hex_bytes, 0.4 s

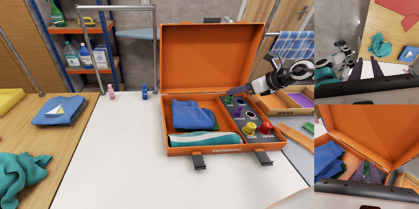R 338 377 539, -37 71 60, 85 0 52, 19. L -440 249 28, 18 96 23, -42 -14 89, 31. Base. Head -24 40. Camera 1270, 0 64 77, 100 0 0

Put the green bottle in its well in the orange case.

7FD800804800800800BF0800800800800800800C1A800800800800800
